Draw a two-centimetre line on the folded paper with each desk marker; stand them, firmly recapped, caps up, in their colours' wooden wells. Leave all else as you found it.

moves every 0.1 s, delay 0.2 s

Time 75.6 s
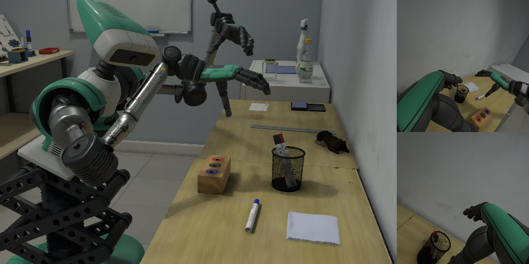C518 R528569536557582490581443486096t515488623i521606624m504606625r487607622l472604602e437594490 L521545603465554423417519552096t515512623i521394624m504394625r487393622l472396602e492597688

R498471500e501484511 L498470500e491470496
R500476499e499484509 L500476500e491474497
R501481500e496483507 L501480500e491477498
R500482500e495483507 L501481500e490479499
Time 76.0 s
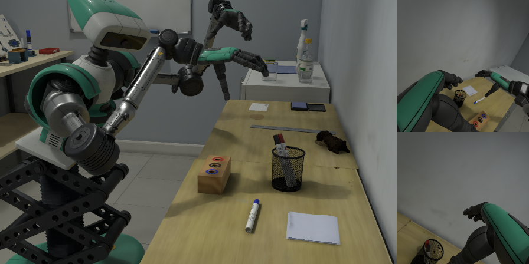C518 R527557536558581490580441486096t515488623i521606624m504606625r487607622l472604602e437586494 L519532603466554423417521552096t515512623i521394624m504394625r487393622l472396602e488584686

R500481500e495483507 L500480500e490477498
R500481500e495483508 L500480500e490477498
R501482500e496483508 L501481500e491477498
R501484500500500501500e497485509 L502483499e491479497
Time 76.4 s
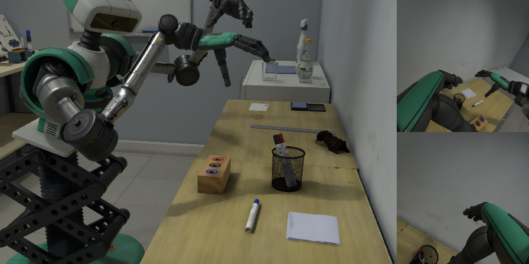C518 R527548536558581490580441486096t515488623i521606624m504606625r487607622l472604602e435579497 L519524603465554423417520552096t515512623i521394624m504394625r487393622l472396602e484574686

R501486499e496487510 L503486499e491481497
R502491499e494490509 L503490500500500501500e490484498
R502498500500500501500e498499508 L502497500e494493498
R501502500e502504506 Le498500498
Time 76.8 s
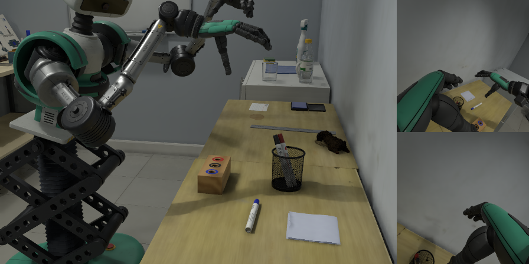C518 R527541536557582490580442486096t515488623i521606624m504606625r487607622l472604602e433573501 L520517603465554423417520552096t515512623i521394624m504394625r487393622l472396602e480566684

L502502500
hold
hold
hold
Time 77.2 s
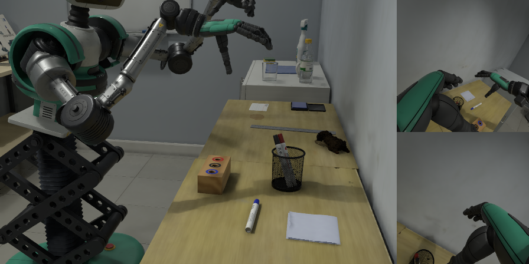C518 R528542536556582490581443486096t515488623i521606624m504606625r487607622l472604602e433575503 L521517603465554423417519552096t515512623i521394624m504394625r487393622l472396602e480566684

B500497501
B500491502
L500499498 B499483504
B499475506
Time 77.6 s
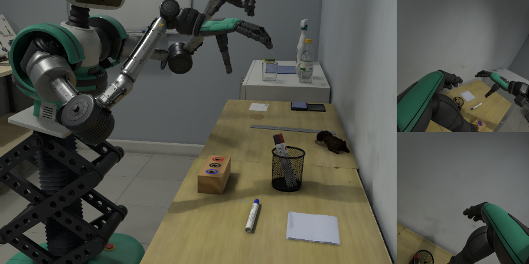C518 R528542536556582490581443486096t515488623i521606624m504606625r487607622l472604602e433574501 L521517603465554423417520552096t515512623i521394624m504394625r487393622l472396602e479566683

B499467508
B499461510
B499455512
B499450513
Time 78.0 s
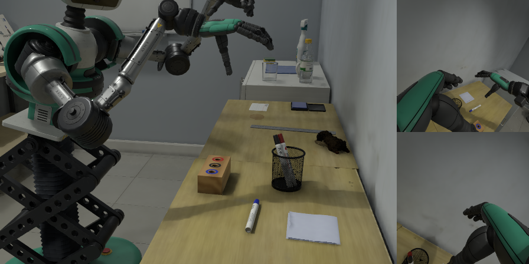C518 R527542527557582491581443488096t515488623i521606624m504606625r487607622l472604602e433574489 L519517594467554423416520550096t515512623i521394624m504394625r487393622l472396602e475566672

B499445514
B499441515
B499437516
B499436516
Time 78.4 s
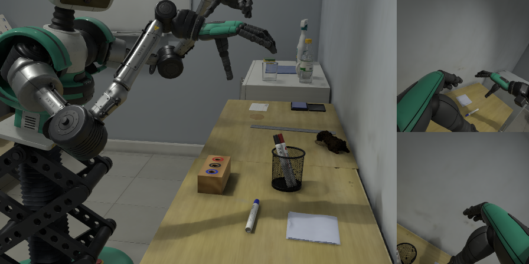C518 R527542511557582494582443491096t515488623i521606624m504606625r487607622l472604602e434574469 L515517578470554421414520547096t515512623i521394624m504394625r487393622l472396602e468566653

B499435516
B499435516
B499436516
B499439515
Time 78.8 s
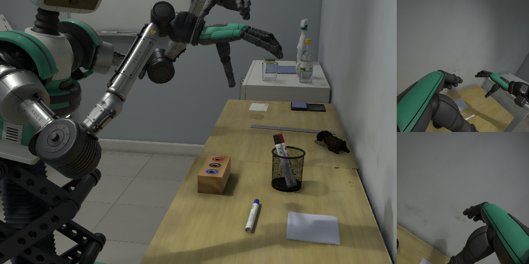C518 R527542491557582497582443495096t515488623i521606624m504606625r487607622l472604602e436574444 L512517556473554420412519542096t515512623i521394624m504394625r487393622l472396602e462566629

B498442515
B498446514
B499450513
B499456511
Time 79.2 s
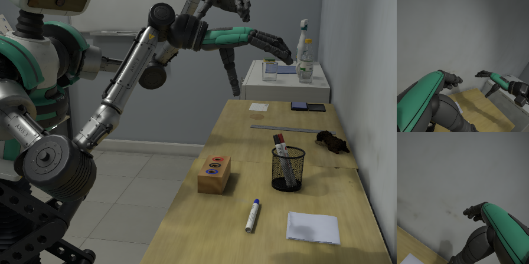C518 R527542472557582499582443499096t515488623i521606624m504606625r487607622l472604602e439574422 L510517537477554419410519538096t515512623i521394624m504394625r487393622l472396602e456566608

B499462509
B499469507
B500477506
B500485504
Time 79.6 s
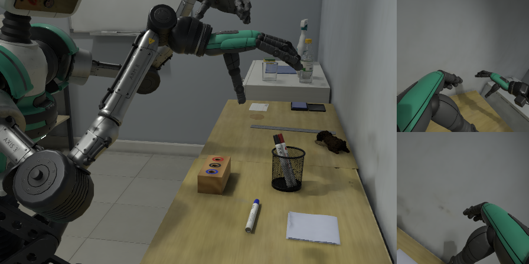C518 R528542458557582501582443501096t515488623i521606624m504606625r487607622l472604602e442574407 L509517522480554418409519536096t515512623i521394624m504394625r487393622l472396602e453566594

B500492502
hold
hold
hold
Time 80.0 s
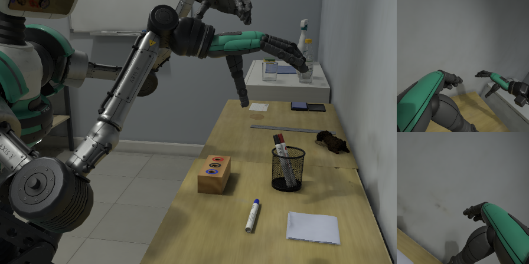C518 R529542454557582502582443502096t515488623i521606624m504606625r487607622l472604602e442574403 L509517518481554418408519535096t515512623i521394624m504394625r487393622l472396602e453566590

hold
hold
hold
hold
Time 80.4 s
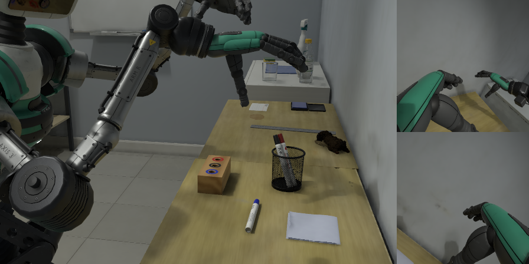C518 R529542454557582502582443502096t515488623i521606624m504606625r487607622l472604602e442574403 L509517519481554418408519535096t515512623i521394624m504394625r487393622l472396602e453566590

hold
Ri499500500m500490500r500496501
Ri497500500m500465493r500476499l501488505
Ri495500500m501445471r501442481l504457504
Ri495500500m502451457r502440455l507437481
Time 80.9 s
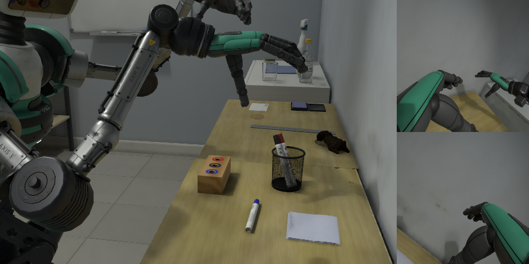C518 R529542455557582502582443502096t515488623i520606624m504593625r488599623l472602604e442574403 L509517519481554418408519535096t515512623i521394624m504394625r487393622l472396602e453566590

Rm502473461r503461450l506449456
Rm501492479r501489464l503477458
Rm500498493r501499485l500498475
Rm500499495l500501494
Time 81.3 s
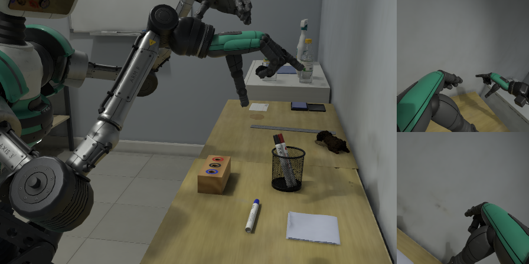C518 R529542455557582502582443502072t515488623i515605624m506544580r490539572l479537569e442574403 L509517519481554418408519535096t515512623i521394624m504394625r487393622l472396602e453566590

Rm500500496r500500498l501500498
Rl501500498
Rr500501499 Li499500500m500510500r500504501
Li497500500m500534493r500524499l501512505
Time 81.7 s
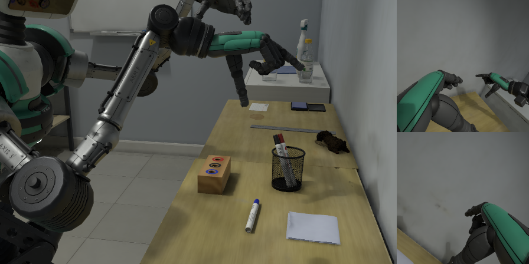C518 R529542455557582502582443502072t515488623i515605624m506544575r490540567l479538562e442574403 L509517519481554418408519535096t515512623i521394624m504394625r487393622l472396602e453566590

Li495500500m501555471r501558481l504543504
Rl500501499 Li495500500m502549457r502560455l507563481
Lm502527461r503539450l506551456
Lm501508479r502511464l503523458
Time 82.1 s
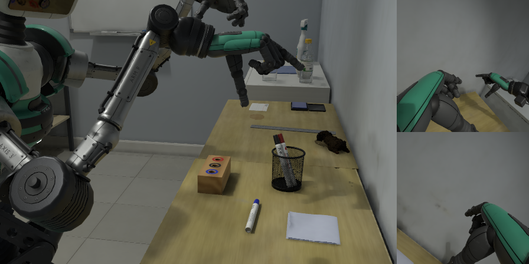C518 R529542455557582502582443502072t515488623i515605624m506544575r490540566l479539560e442574403 L509517519481554418408519535075t515512623i517395624m505448599r488449603l476439605e453566590

Lm500502493l500502475
Lm500501495l500499494
Lr500500498l501500498
Ll501500498
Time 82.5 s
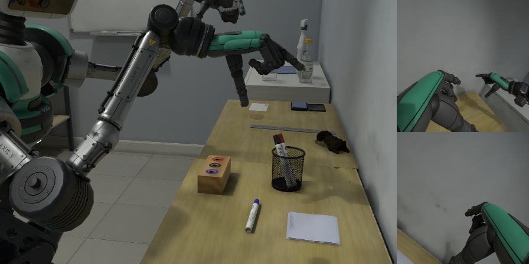C518 R529542455557582502582443502072t515488623i515605624m506544575r490540566l479539560e442574403 L509517519481554418408519535072t515512623i515395624m506456577r490460568l478462562e453566590

Ll500499497
Ll500499498
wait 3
Rt500503501i500498501 L502504500503499499500t500499500i500504501
Ri500495502 L504508500506497497500t500494502i500512502
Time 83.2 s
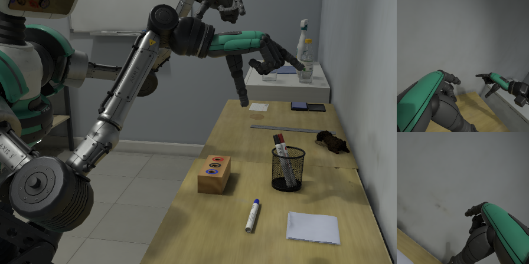C518 R529542455557582502582443502072t515488623i515605624m506544575r490540566l479539560e442574403 L509517519481554418408519535071t515512623i515395624m506457575r490460566l479461560e453566590

Rt500504501 L507512500509496495500t500489501i500517497
Rt500504501i500491502m500500499 L509516500512495494500t500486501i500514495
Rt500518503i500479503m500500497r500500498l500500498 L510519500514494493500t500488498i500511488
Rt500505500i500498500m500499500r499500500l500499500 L510521500515493493500t500491493i501511485
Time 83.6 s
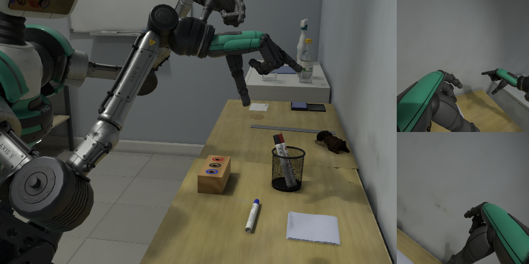C518 R529542455557582502582443502064t515492624i515599626m506544574r490540566l479539560e442574403 L512522519489565425408521532052t515502625i515412622m506457575r490460566l479461560e453565591

Rt500502499i500502498m500500501r500500501 L510521500515494493500t500490487i501511489
Rt500497498i500506498r500500501l500500501 L510520500515494493500t500490484i501510494
Rt500501499i500499499 L511521500516494493500t501490488i501509499
Rt500509501i500492501m500500499r500500499l500501499 L510521500516494492500t501488494i501505500
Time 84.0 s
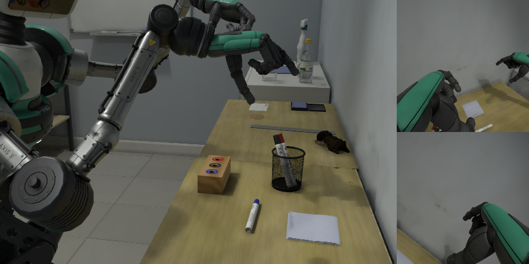C518 R529542455557582502582443502055t515499624i515594625m506544574r490540566l478539560e442574403 L517532520503580441407524528031t516488613i516426608m506457575r490460566l479461560e452564593

Rt500503500i500498500m501500500r500499500l501500500 L510521500515494492500i500501500
Rt500506500i500496500r499500500 L510522500515494493500t500495499i501506498m500500498r500499499l500500499
Rt500517500i501484500m500500498r500500498l501500499 L510522500515494493500t500503500i500501500m500500499l500500499
Rt500500498i500498495m499500500r500501500l500500501 L510522500516494493500t501500500l500501500
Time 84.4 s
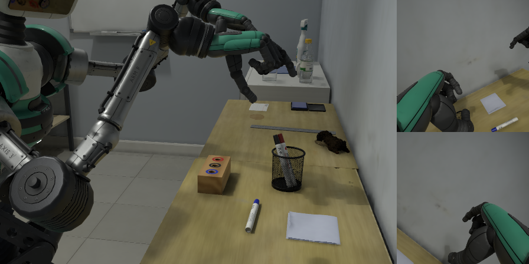C518 R529542455557582502582443502047t516504625i515590626m507544574r490540566l479539559e442574403 L523542521517591461408528526017t517476607i517431608m506457574r490460566l479461560e452563594

Rt500500492i500500492r500500501 L509522500516494493500t500499500i500501500l501500500
Ri499505492l500500501 L509522501515494493500t501489497i502510496m500500498r500500498l500500498
Rt499500493i499499492m500500501 L509523501515494493500t500497500i500499500m500500501r500500501l500499500
Rt500504491i500497493 L510523501516494493500l500500501
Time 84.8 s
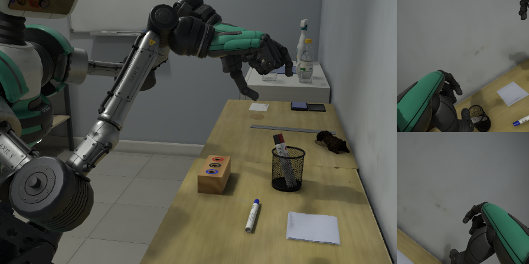C518 R529542454557582502582443502040t516509619i515584619m506544574r490540566l479539560e442574403 L527552522529595485409532525013t517475606i518435607m506457573r490459565l479461559e452563593

Rt500505491i500496492 L510523500516494493500
Rt500505497i501497500r500500499 L510523500515494493500
Rt500512498i501488497m500500497r500500497l500500498 L509524501515495494500
Rt501504497i501496497m501500500r501500500l501500500 L509524502516495494500
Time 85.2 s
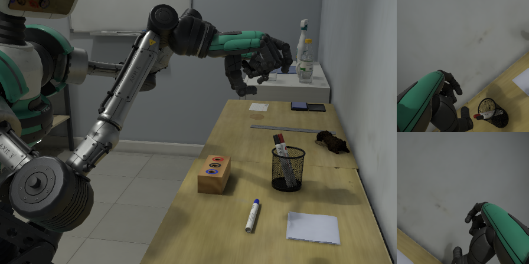C518 R529542454557582502582443502033t515514610i515580611m506544574r490540566l479539560e442574403 L532562523539592510410536524014t517474607i517432608m506457574r490459566l479461560e453564591

Rt501501496i501499496r500500501 L509524502516495493500e503500493
Rt501500497i500501498m500500501l500500501 L509524501516494493500
Rt500503499i500496500 L509525502516494493500
L509526502516495494500
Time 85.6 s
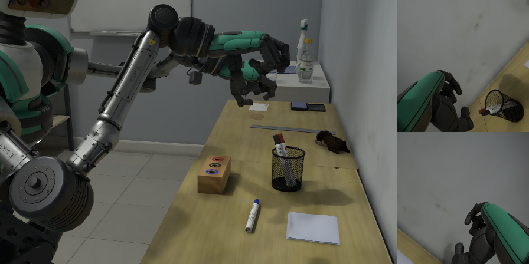C518 R529542455557582502582443502026t516519607i516575608m507544574r490540566l479539560e442574403 L537572525546582534411538526014t517474607i517432608m506457574r490459566l479461560e454565587

Rt501503500i501495500 L509525502516495494500
L509525503516495494500
Rt500503500 L509525503515495494500
Rt499500499i500498499 L509524503515495494500
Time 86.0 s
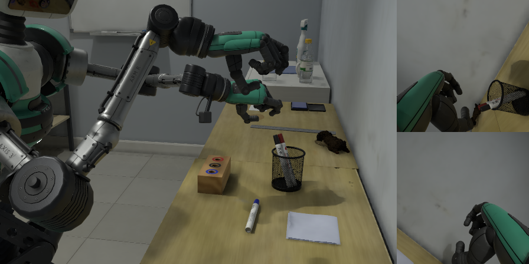C518 R529542455557582502582443502019t517523607i517569608m506544574r490540566l478539560e442574403 L541582527549567556413540528014t517474607i517432608m506457574r490459566l479461560e456568582

Rt500507498i501491497m500500498r500500498l501500498 L507520503513496495500e503503487
Rt501502500i500499500m500500501r500501500l501500500 L505516502511497496500
Rt501505499i501495499m500500499r500500499l500500499 L504511502508498497500
Rt500498501i499504501m500500501r500500501l500500501 L503509501505499497500
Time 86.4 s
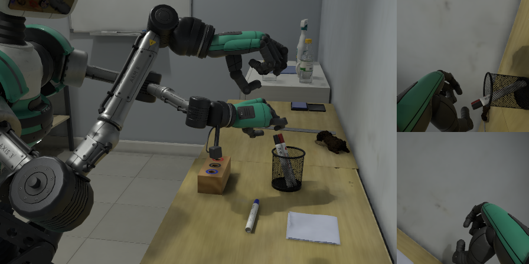C518 R529542454557582502582443502011t517527605i518564606m506544573r490540565l479539559e442574403 L544590528549551571414541531014t517474607i517432608m506457574r490459566l479461560e457570576

Rm500500501 L501505501503499498500
Ri499504501 L500501500
hold
hold
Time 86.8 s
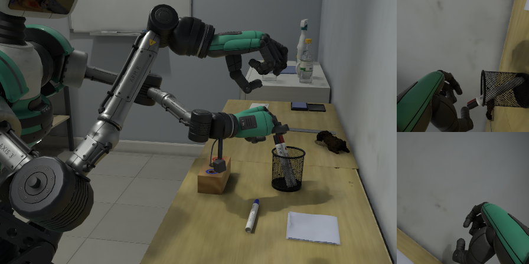C518 R529542455557582502582443502014t517526606i517567607m506543574r490540566l479539560e442574403 L545593529549546574415541531014t517474607i517432608m506457574r490459566l479461560e457571574

L505504507
L510509514499500501500
L510510515
L508507512
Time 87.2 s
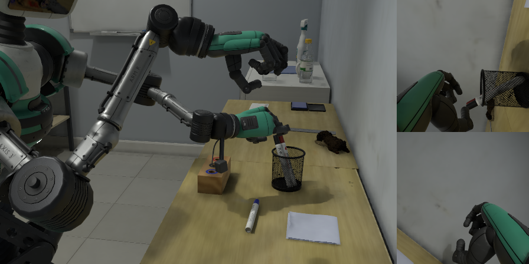C518 R529542454557582502582443502015t517526606i517568608m506543574r490540566l479539560e442574403 L547595532549546574414541531014t517474607i517432608m506457574r490459566l479461560e456571575

L507506511
L506506511
L504504507
hold
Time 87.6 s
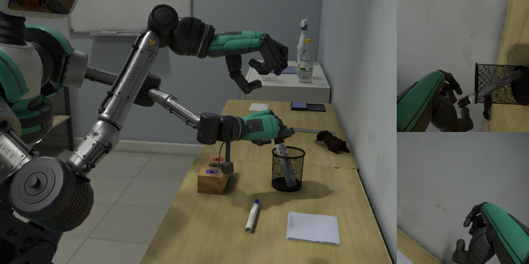C518 R529542454557582502582443502015t517526606i517568608m506543574r490540566l479539560e442574403 L551598537549547574414541531014t517474607i517432608m506457574r490459566l479461560e456572577

hold
Lt500497500i500503500
Lt500495500i500505500
hold
Li501505500
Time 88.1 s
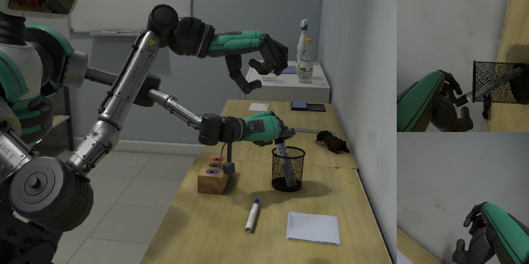C518 R529542454557582502582443502015t517526606i517568608m506543574r490540566l479539560e442574403 L551598537549547574414541531011t517472607i517434608m506457574r490459566l479461560e456572577

Li501505500
Lt501499500i501505500
Lt500498500i500505500
Lt500497500i500505500
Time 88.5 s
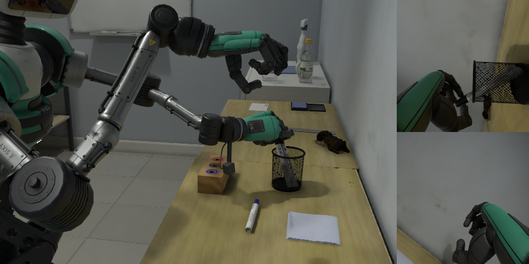C518 R529542454557582502582443502015t517526606i517568608m506543574r490540566l479539560e442574403 L551598537549547574414541531005t517469607i518440608m506457574r490459566l479461560e456572577

Lt500496500i500505500
Lt500500499i500501499
Lt501498498i501503498m500500499r500500498l500500499
Lt501496496i501505496m500500497r500500497l500500497
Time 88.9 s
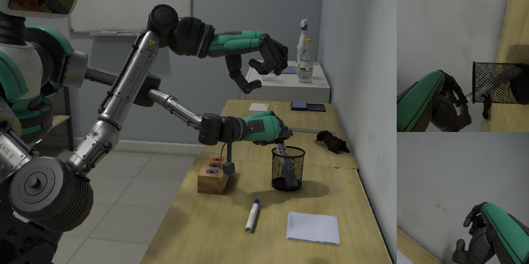C518 R529542454557582502582443502015t517526606i517568608m506543574r490540566l479539560e442574403 L551598537549547574414541531002t517467607i518442609m506457574r490459566l479461560e456572577

L500497501t501495497l501500497
L499486502t500495498i501506498m500500497r500500497
L498472503m500500497r500500497l501499497e502486508
L498464504m500500497
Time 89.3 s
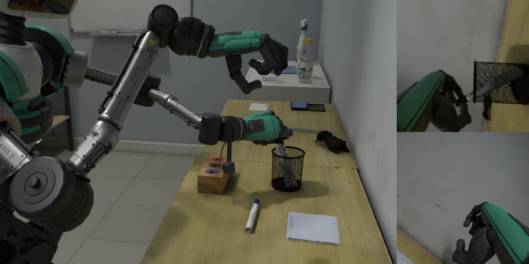C518 R529542454557582502582443502015t517526606i517568608m506543574r490540566l479539560e442574403 L551596537549547574414541531001t518466605i519443607m506457571r490459563l479461557e456571578

L498462505m500500497r500500497
L497463505m500500497r500500497l500500498
L497463505
L498466504i501506497m500500497r499499497l500500498e502484505
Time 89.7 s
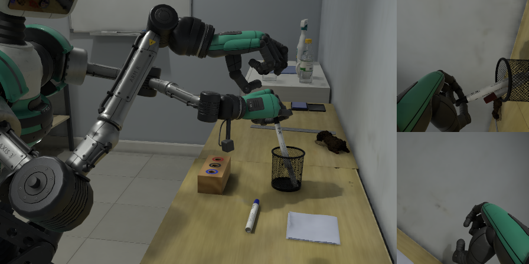C518 R529542455557582502582443502015t517526606i517568608m506543574r490540566l479539560e442574403 L550580539549547573414541531001t517466606i519443608m506457567r491459560l479460554e456565582

L499470503
L499483502
Lm500499498r500499499l500499499
hold
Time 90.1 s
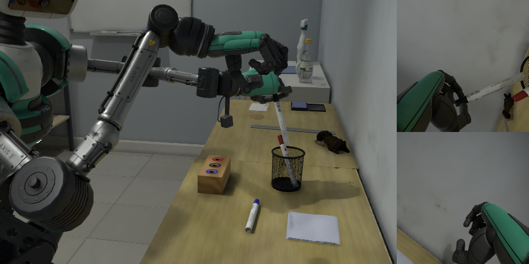C518 R529542454557582502582443502015t517526606i517568608m506543574r490540566l479539560e442574403 L549569541549547574414541531001t517466606i519443608m506457565r490459557l479460552e457560584

hold
Lt501496498m500499499r500499499l500499499
R501502503500499501500 L499500497498501499500t502490495i502510493m500500501r500499500l500500501
R503507508501498502500 L498503493495502498500t502483490i503517488r500500501
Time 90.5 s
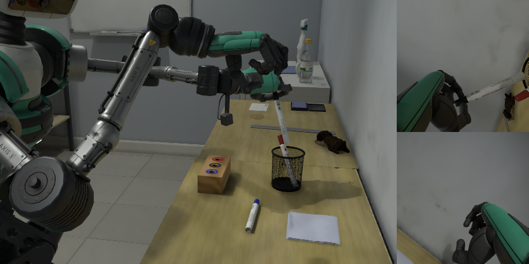C518 R529542454557582502582443502015t517526606i517568608m506543574r490540566l479539560e442574403 L549569541549547574414541531001t517466606i519443608m506455563r490458556l478459551e457560584

R505512514501497504500 L497506489491504496500t503479487i504520485l500500501
R506517519501496506500 L496507485488505494500r500500499l500500499
R507519522502495507500 L495508483486506494500t504479488i504520486m500499499
R508520522502495507500 L494509483485507494500
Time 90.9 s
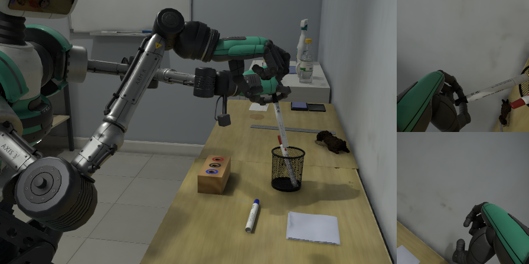C518 R531547460552585505585448505015t517526606i517568608m506543574r490540566l479539560e445576406 L549571536555552565418549530000t517465605i519444607m506456564r490458557l478459552e456563584

R508520522502495507500 L494509483485507493500
R508520522502495507500 L495509483485506493500e495510504
R508520522502495507500 L495509482485506493500
R507520522502495506500 L494508483486507493500
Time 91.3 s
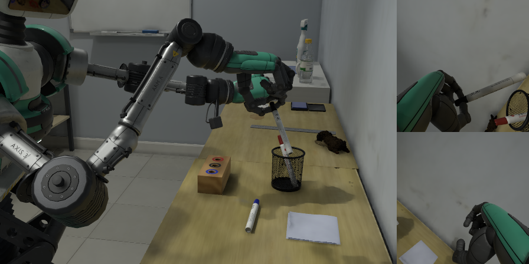C518 R534556470542590511590457510015t517526606i517568608m506543574r490540566l479539560e448577412 L547575528566559546426563525001t518465606i519444607m506455563r490458556l478459551e454568586

R507521523502495506500 L494510483486507494500
R507521523502495507500 L495509484485507493500
R507520523502495507500 L494508484485507493500
R507520523502495507500 L494508484486506493500
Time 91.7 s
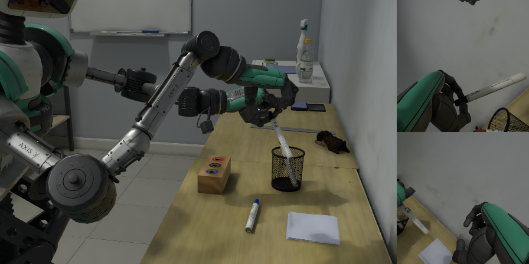C518 R537565480531594516593466516015t517526606i517568608m506543574r490540566l479539560e451579418 L545579519576560526435574517001t518465606i519444607m506455563r490458556l478459551e451574587

R506520522502495506500 L494509484486506493500e495512499
R506519520502496506500 L495509485487506494500
R505516517502497505500 L496507488489505495500
R503511513502497504500 L497504491491504495500
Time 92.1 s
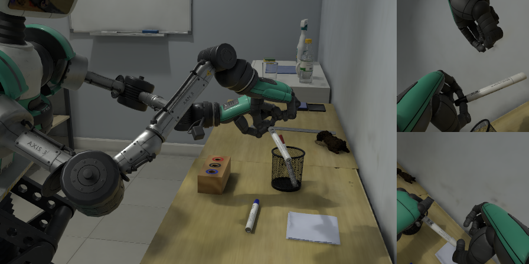C518 R540574489520596520594475522015t517526606i517568608m506543574r490540566l479539560e453580425 L542583512583556506444583507001t518465606i519444607m506455563r490458556l478459551e449580587

R501507508 L497503494495503497500
R501502503 L498501497498501499500
R500500501500500500500
hold
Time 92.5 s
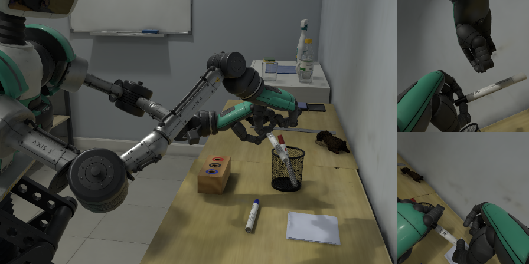C518 R541577493516596523595478524015t517526606i517568608m506543574r490540566l479539560e454580428 L542584509585552498448585502001t518465606i519444607m506455563r490458556l478459551e448582586

hold
R499506501500504501500
R498513502500507501500
R498516504500507501500
R499516504500505501500
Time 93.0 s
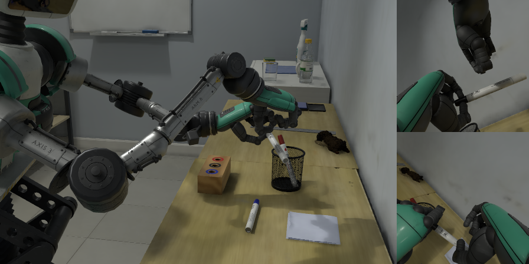C518 R541579494516596522596479521015t517526606i517568608m506543574r490540566l479539560e454581429 L542584509585552498448585502001t518465606i519444607m506455563r490458556l478459551e448582586

R500516503
R501515503
R501509502 L500499500
hold
